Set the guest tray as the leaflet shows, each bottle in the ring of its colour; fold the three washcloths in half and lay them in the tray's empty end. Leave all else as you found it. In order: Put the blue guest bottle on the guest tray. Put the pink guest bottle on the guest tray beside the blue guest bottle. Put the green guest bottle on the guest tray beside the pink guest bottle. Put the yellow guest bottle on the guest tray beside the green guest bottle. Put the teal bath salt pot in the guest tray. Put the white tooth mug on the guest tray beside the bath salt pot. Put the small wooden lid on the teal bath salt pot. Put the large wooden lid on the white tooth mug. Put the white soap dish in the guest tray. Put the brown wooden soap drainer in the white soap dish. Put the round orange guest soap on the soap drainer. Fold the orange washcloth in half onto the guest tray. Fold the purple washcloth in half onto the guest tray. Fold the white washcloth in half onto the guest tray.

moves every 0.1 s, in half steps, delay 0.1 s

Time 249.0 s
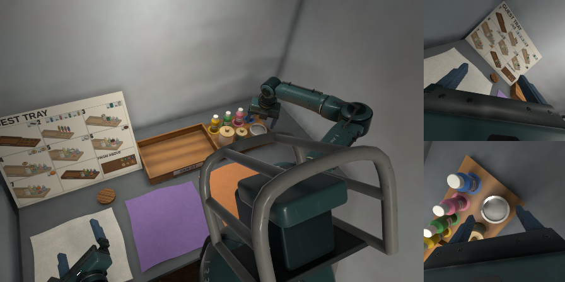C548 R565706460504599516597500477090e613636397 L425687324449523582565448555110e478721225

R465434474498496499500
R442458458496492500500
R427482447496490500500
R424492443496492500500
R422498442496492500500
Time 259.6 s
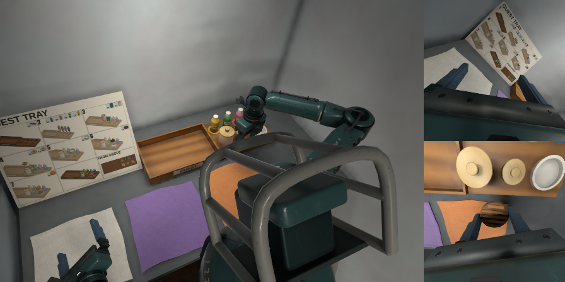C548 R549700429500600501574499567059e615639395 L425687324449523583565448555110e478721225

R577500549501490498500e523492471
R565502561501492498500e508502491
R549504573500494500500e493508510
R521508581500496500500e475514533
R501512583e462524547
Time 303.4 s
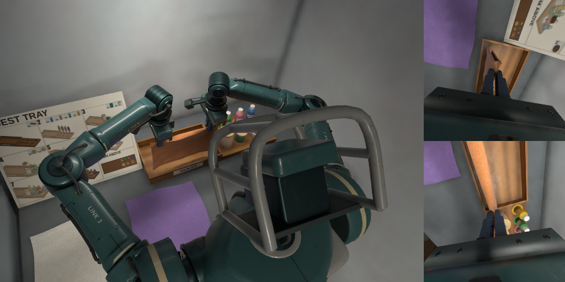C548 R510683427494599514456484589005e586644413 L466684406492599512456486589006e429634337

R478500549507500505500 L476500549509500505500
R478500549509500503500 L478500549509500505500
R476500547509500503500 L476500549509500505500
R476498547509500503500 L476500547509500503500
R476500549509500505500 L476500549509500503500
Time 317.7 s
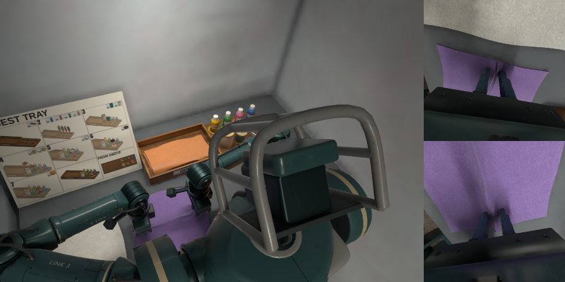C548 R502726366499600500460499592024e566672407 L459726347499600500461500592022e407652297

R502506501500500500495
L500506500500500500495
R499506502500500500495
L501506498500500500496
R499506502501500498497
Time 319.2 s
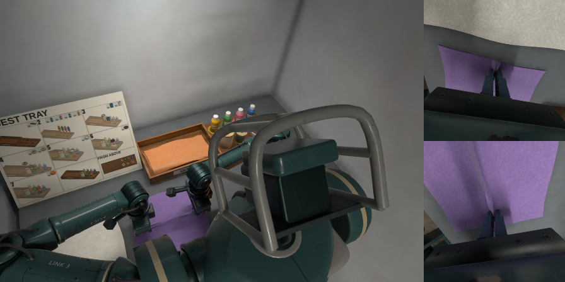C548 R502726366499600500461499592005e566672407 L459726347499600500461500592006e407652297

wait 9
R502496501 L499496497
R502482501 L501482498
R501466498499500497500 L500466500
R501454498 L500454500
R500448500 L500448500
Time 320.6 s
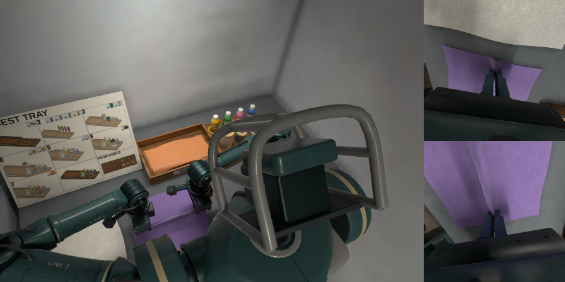C548 R502723367499600500461499592005e565670407 L459723347500600499461500592006e407651296

R500446500 L500446500
R500444500 L500446500
R500444500 L500446500
R499446502e492456505 L499446502
R499446502e492442505 L499446502
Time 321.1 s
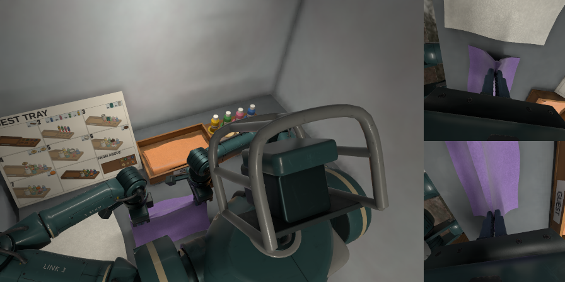C548 R502708366499600500461500592005e564663408 L459708347500600500461500592006e406646295

R500446504501502498500e496450505 L500446504498498499500
R505448510e501462503 L504448508
R510458525e518456509 L509458521
R513468539500498500500e534454511 L515468535e511482540
R517478547e541470511 L518476545501498503500e514480550
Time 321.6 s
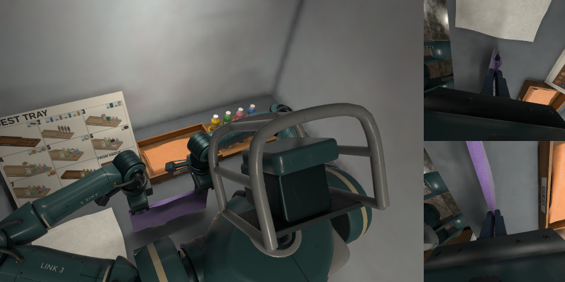C548 R503694369500600501461499592005e564651410 L459695349500600499460501592006e407640297

R518484549502498501500 L518482549
R519490552502498501500 L521490548502498501500
R519490552502498501500 L520490550
R519488552502498501500 L520488550502498501500
R519488552 L522488551502498501500
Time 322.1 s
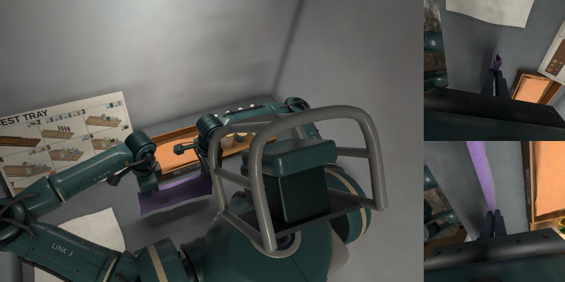C548 R508690382499600501459499591005e575647412 L464690362499600500459500591006e411636310

R519488552502498501500 L522488551504496501500
R519488552 L520488550
R517488551503498499500 L520488550
R517488551503498499500 L520488550502498501500
R517488551504498501500 L521490548
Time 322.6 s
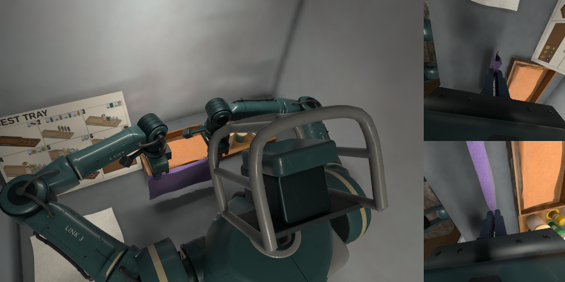C548 R513687395499600503458497591005e584646413 L469687375498600501457498590006e417634322

R519488552 L518490549504498501500
R515490552502498501500 L513490552504498501500
R508492554502498501500 L506492553504498501500
R494496556506498502500 L495494554506498502500e521492523
R486498555509498503500 L484498554509498503500e517492517
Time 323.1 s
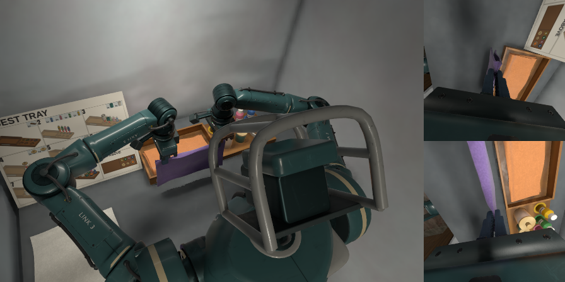C548 R516684409498600505456495590005e590645413 L473684388497600503456496590006e424633332

R481498553509500503500 L476498553509500503500
R476498553509500505500e489494500 L474500552509500503500
R474500552509500505500e483490500 L474502552509500505500
R474500552509500503500 L475500550509500505500
R474500552509500503500 L475500550509500503500
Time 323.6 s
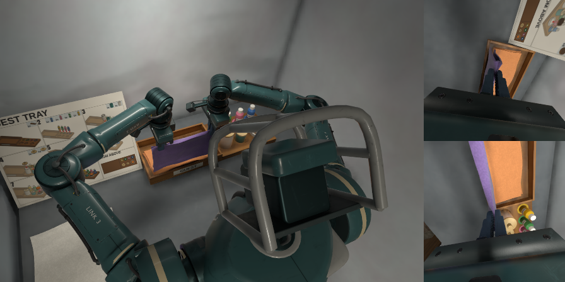C548 R512683422495599511456488589005e587644413 L468684401494599509456489589006e428632336

R474500552509500503500 L474500552509498503500
R474502552509500505500 L474502552509498505505
R474502552509500505500 L475500550509500505500
R476500553509500503500 L475500550509500503500
R474500552509500503500 L475500550509500503500
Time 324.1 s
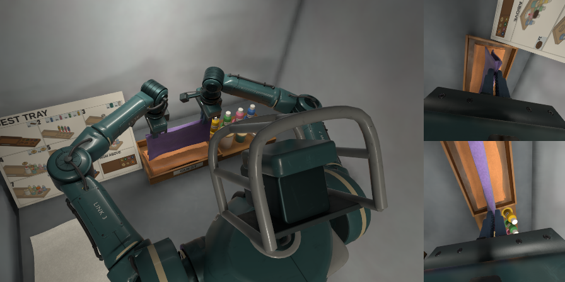C548 R505684437492598518457480588005e581644413 L461684416490598517456481588007e432633340

R474500552511500506500 L474502552511500506500
R477504551511500506500 L474504552511500506500
R478514547511500504500 L476514547509500505500
R480526544509500503500 L479526539509500503500
R484534532508500503500 L484534531509500503500
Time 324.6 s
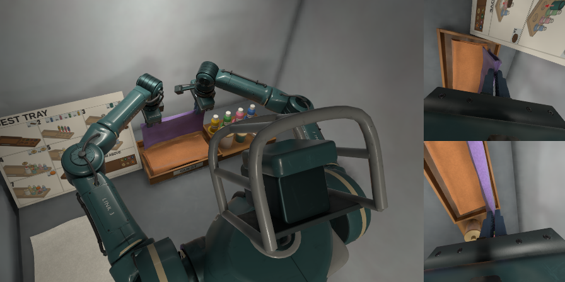C548 R498685450488596526458471586005e575645412 L454685429486596524457473586007e437636345

R490536520507500505500 L489534519508500503500
R495530513 L493530512
R497520508504500501500 L495520507504500501500
R499510504 L499510504
hold
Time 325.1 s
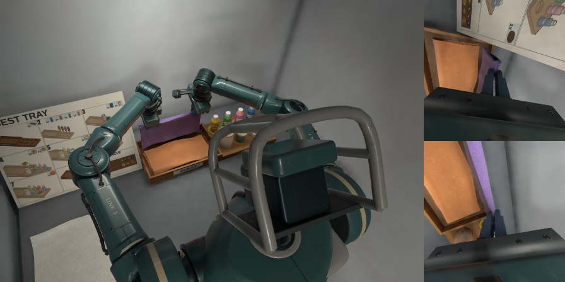C548 R496693456486594531458466584005e573649412 L451693434485595529458468585007e438640347

L500500500
hold
hold
hold
hold
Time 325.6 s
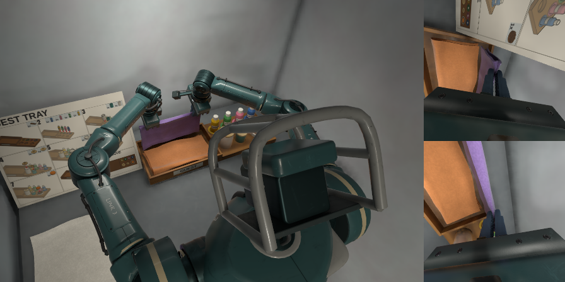C548 R496693456486594531458466584005e573649412 L451694434485594529458467584007e438640346

hold
hold
hold
hold
hold
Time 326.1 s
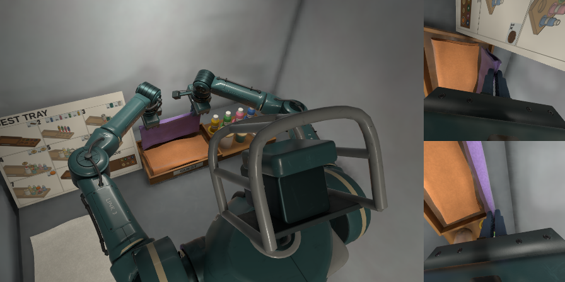C548 R496693456486594531458466584005e573649412 L451694434485594529458467584007e438640346

hold
hold
hold
hold
hold
hold
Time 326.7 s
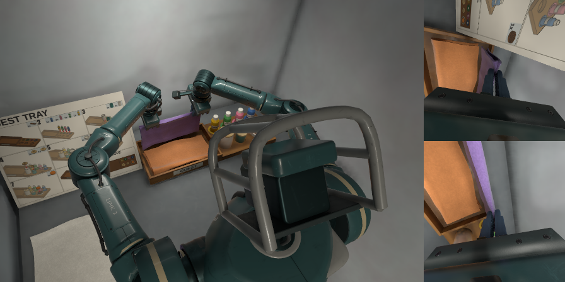C548 R496693456486594531458466584005e573649412 L451694434485594529458467584007e438640346

hold
R501504496501500503500 L501502496501500503500
R505506491 L505506491
R507508486 L507508486
R509510482 L510508480502500501500
R510510478 L510510478
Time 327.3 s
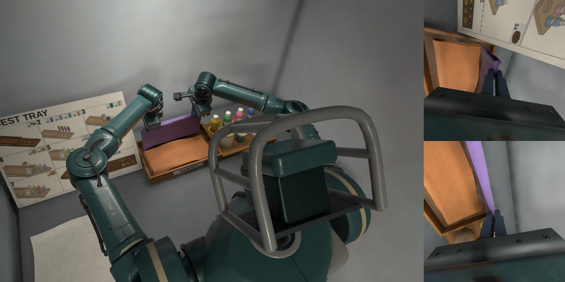C548 R496694455485594531459465584005e575650412 L452694433484594530458466584007e436640346

R513510477 L511508476
R511510476 L511510476
R511512476 L511512476
R510514478502500501500 L510514478
R511516481 L511514481502500501500
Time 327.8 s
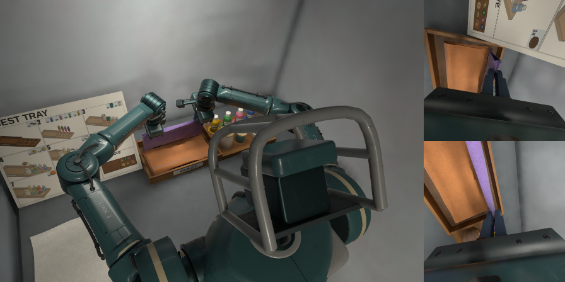C548 R499697448485594532459465584005e580652413 L455697426483594530458465584006e432640342

R511516481501500503500 L510516480
R510516480 L510516480
R510516480502500501500 L510516480502500501500
R510516480 L509516482
R510516480502500501500 L510518480501500503500
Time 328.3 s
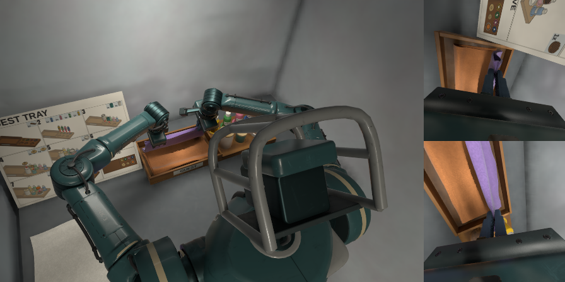C548 R502701443484593533459463583005e584654413 L458701421483593531458464584006e430642340

R509518482502500501500 L510518480501500503500
R509518482502500501500 L510518480
R509518482 L509518482502500501500
R509518482502500501500 L509518482
R509520482 L509520482502500501500e494500493
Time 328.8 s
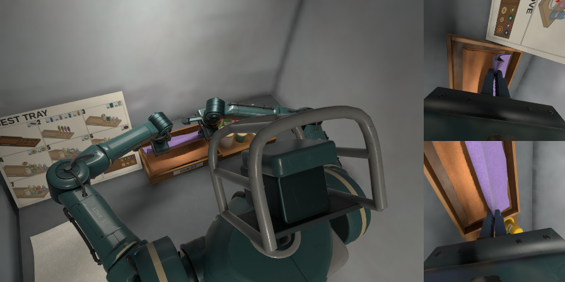C548 R504705438483592534459462583005e588657413 L460706416482593532459463583006e428643338

R509520482502500501500 L508520484
R508520484 L508518484502500501500
R508520484502500501500 L508520484
R508520484 L508520484502500501500
R508520484 L506522483
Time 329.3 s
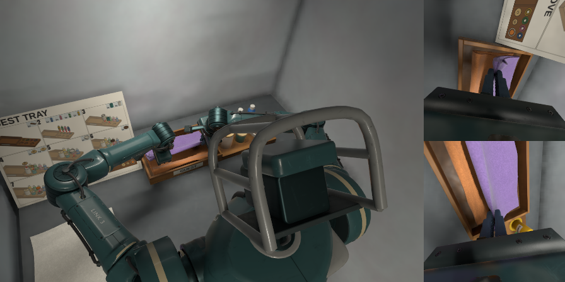C548 R506710434483592535459461583005e591660412 L463711412481592534459462583006e426644337

R506522485 L506522483
R505520487 L505520487
R506518489 L506518489
R505514491 L505514493
R504510495 L502510494
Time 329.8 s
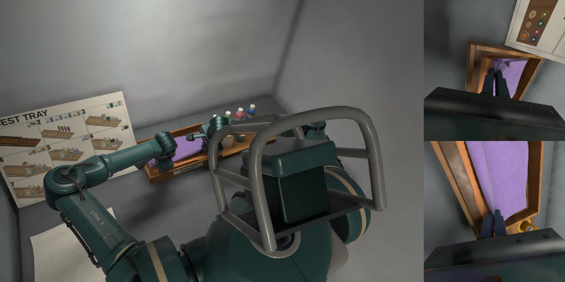C548 R508716430482592535459460582005e592662412 L465717408481592534459461583006e426647336

hold
hold
R500500500
Re502494501
hold
R500500500
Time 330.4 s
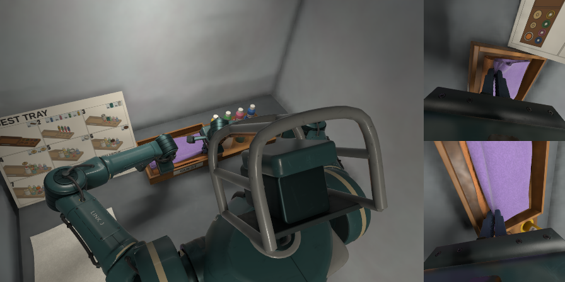C548 R508717429482592535459461582005e593663412 L465718407481592534459461583006e425647336

R500500500500500500515 L500500500500500500514
R500500500
hold
L500500500
hold
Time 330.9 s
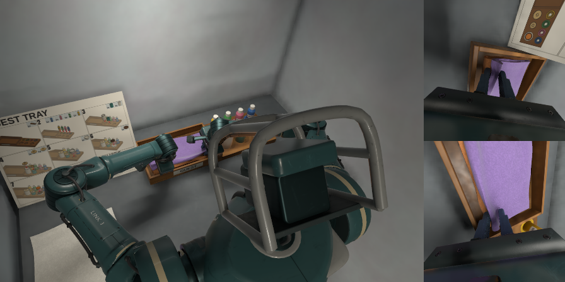C548 R508717429482592535459460582020e593662412 L465718407481592534459461583020e425647336

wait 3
R501496498 L503496497
R504490495 L504490495
R505482491 L505482491
R507480488 L506478489
R507478486 L507476488
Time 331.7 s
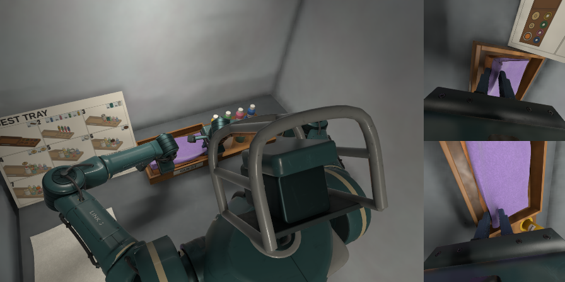C548 R509715428482592535459460582020e593661412 L466715406481592534459461583020e425646336

R507478486 L507478486
R507478486 L508478484
R508478484498500499500 L508478484
R509478482 L508478484498500499500
R509478482 L508480484
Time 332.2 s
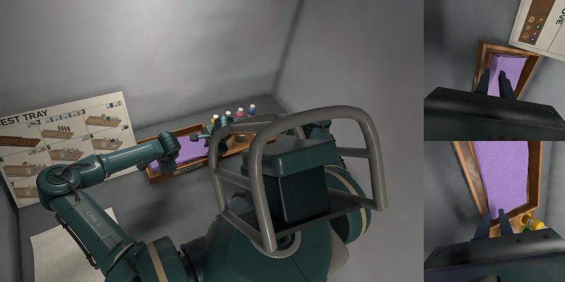C548 R511709424482592535459461582020e595659412 L468709402481592534459461583020e424643334

R506482483498500499500 L508480484
R505484487 L507482486498500499500
R505488491 L506488489
R505490493 L502492494
L501496498
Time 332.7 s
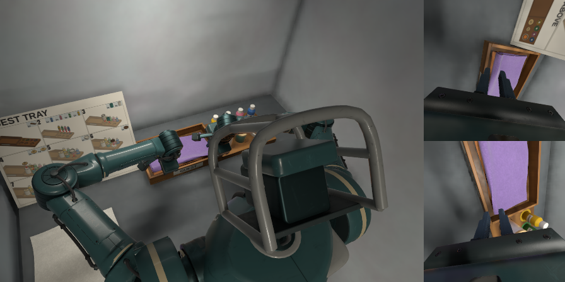C548 R513705420483592534459462583020e596657412 L470705399482593533459463583020e423640333

hold
hold
hold
B499500503
B496500513
B492499528
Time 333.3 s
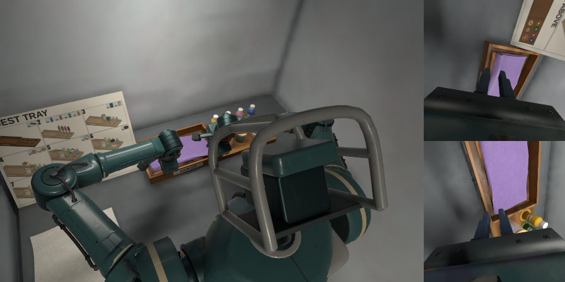C548 R513704420482592534459462583020e596657412 L469705398482593533458463583020e423640333

B488498543
B484497556
B481497565
B480497572
B479497575
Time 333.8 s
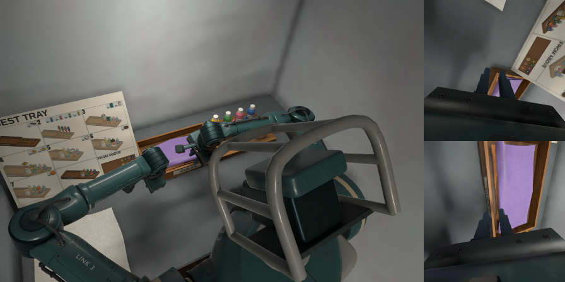C548 R498704409477592531446462575020e581657414 L458705380477593529446463575020e423640308

B479497576
B480497572
B482497566
B484497556
B488498544
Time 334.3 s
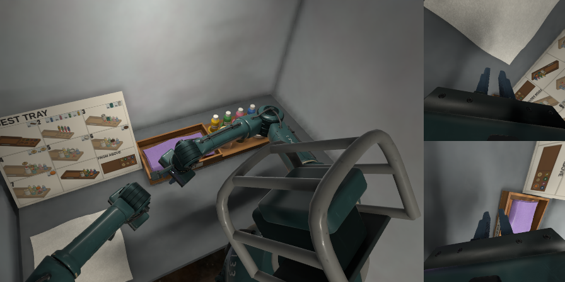C548 R476704383470592523427462557020e556657413 L446705345470593522427463557020e432640269

R500500500 B492499530
B496499515
hold
hold
L500500500
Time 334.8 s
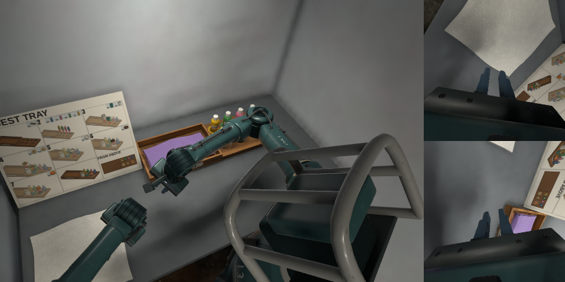C548 R471704376468592521423462551020e547657411 L445705335468593520423463551020e438640255

hold
hold
hold
R491502489497504497536 L488502495499504498536
R481504477496508495500 L471506487496508495500
R468508464492512494500 L453508481492512494500
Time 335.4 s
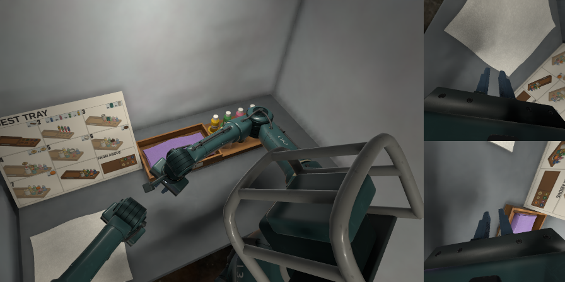C548 R471704375469593521423463552023e547657410 L444705335468593519423463552021e437640255

R461510457491516492500 L445510478490516490500
R456510450490520490500 L439510473490518490500
R454510447490520490500 L435512471490520490500
R454512447490520490500 L435510471490520490500
R454512447490518490500 L433510472488520489500
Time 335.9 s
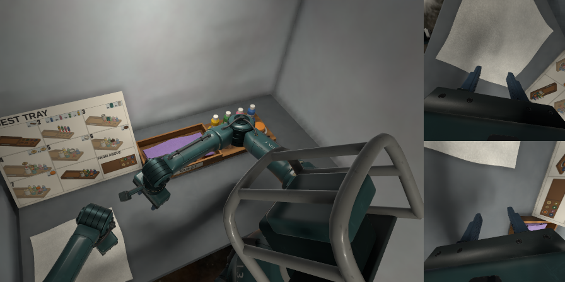C548 R461707364479596517430473566056e531659401 L430707329478596515429474566056e436642247

R455512446487518490500 L433510472490518490500
R455510446487520490500 L433512470490518490500
R454510447490520490500 L435510471490520490500
R453510446490520490500 L435510471490520490500
R454512447488520492500e455498436 L435512471488520489500
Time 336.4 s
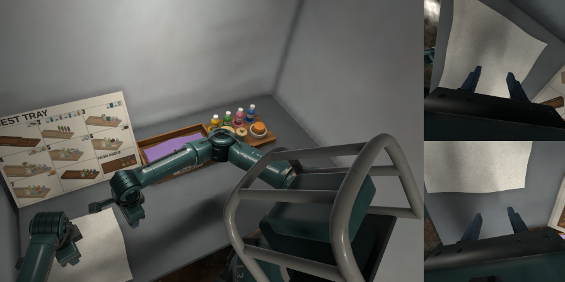C548 R450710351489599510439486578056e516661386 L414710321489599509438486577056e436645244

R456514450488520492500 L435514471487520490500
R463522458491516492500 L444520476489518493500
R471534465493512495500 L456532482492514494500
R482544478496506498500 L471544487
R492548491 L485550494
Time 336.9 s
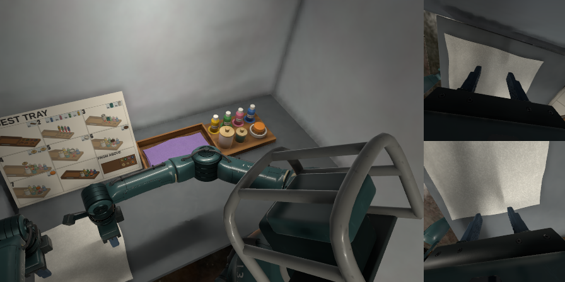C548 R439714339499600501453498588056e506663370 L399714314499600500452499588056e436649251

R496540498 L496544498
R499528498 L499532498
R500514500 L499514498
L500506500500502500500
hold
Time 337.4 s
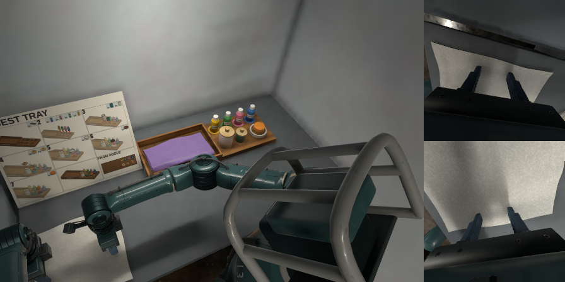C548 R438724336500600500454500589056e506667367 L396724313501600499453501588056e437654253

L500500500
R500502500
R500504500 L500502500
R500506500 L500504500
R500506500 L500508500
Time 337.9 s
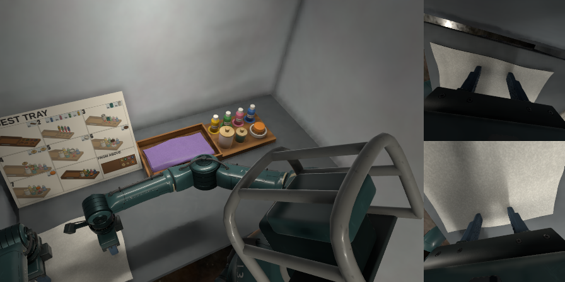C548 R438725336499600500454500589056e506667367 L396725313501600499454501589056e437654253

R500506500 L500508500
R500508500 L500508500
R500508500 L500508500
R500508500
hold
hold
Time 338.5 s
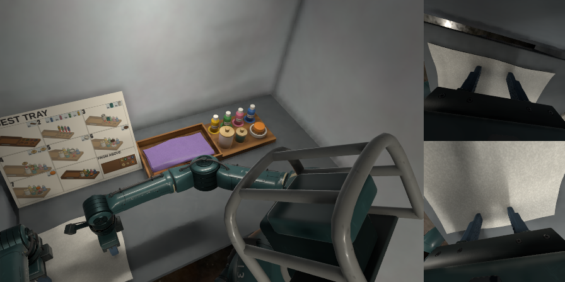C548 R438726336499600500454499589056e506668367 L396726313500600499454501589056e437655253

L500508500
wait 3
R500506500500500500495 L500508500500500500495
hold
R498508501500500500495 L500506500500500500495
L500506500500500500495
R498506501502500499495 L500508500
L500508500500500500495
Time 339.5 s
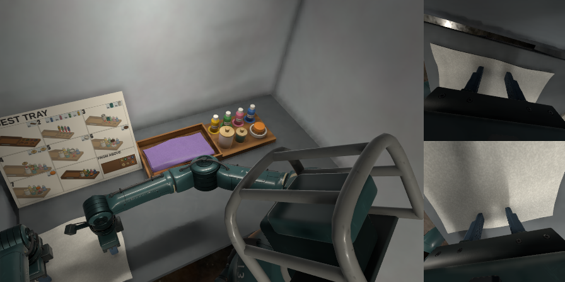C548 R438726336499600500454500589048e506668367 L396726313500600499454501589048e437655253

R498508501500500500495
L500508500500500500495
R500506503500502500495
L498508501500500500495
R500508503500500500495
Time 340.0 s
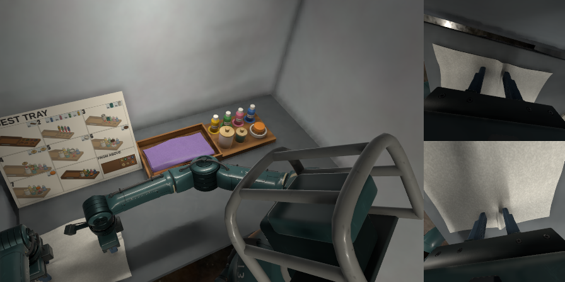C548 R438726336499600500454499589035e506668366 L396726313500600499454501589040e437655253

L500506500500500500495
R498508504502500499495
L500508500500500500495
R500506503500500500495
L498508501500500497495
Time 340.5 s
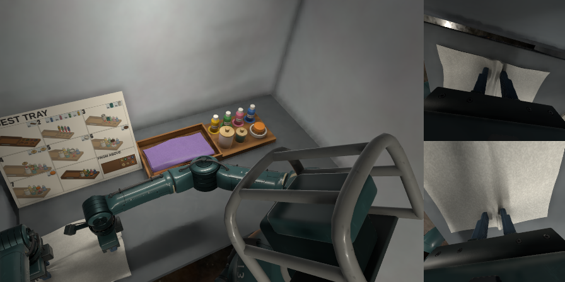C548 R438726336499600501454499589027e506668366 L396726313499600499454501589027e437655253

R500508503500500500495
L499508498500500500495
R500508503502502499495
L499508498500500500495
R500508503499500498495
